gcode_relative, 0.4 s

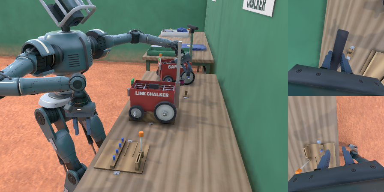R 426 -330 942, 6 -6 -100, -87 -50 -2, 38. L 494 665 958, 48 17 -86, -81 -31 -51, 26. Base. Camera 1085 -942 1459, -48 79 -38, 86 52 0

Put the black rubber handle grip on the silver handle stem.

T2 G91 G1 X18.5 Y-28.8 Z89.3 A0.0 B0.0 C0.0 S1.2
